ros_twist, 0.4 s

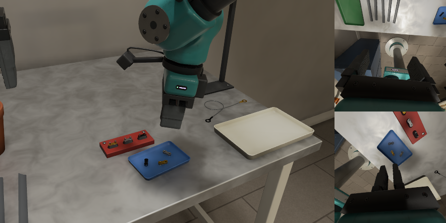R 664 -41 121, 3 13 -99, 92 -39 -3, 15. L 561 255 291, 0 0 -100, 0 -100 0, 94. Camera 226 173 423, 78 -37 -51, -40 -91 4

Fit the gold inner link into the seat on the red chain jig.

right_twist: {linear: {x: 0.020, y: 0.037, z: -0.147}, angular: {x: 0.07, y: -0.08, z: 0.76}}
right_gripper: {position: 0.015}
left_twist: {linear: {x: 0.000, y: 0.000, z: 0.000}, angular: {x: 0.00, y: 0.00, z: 0.00}}
left_gripper: {position: 0.094}
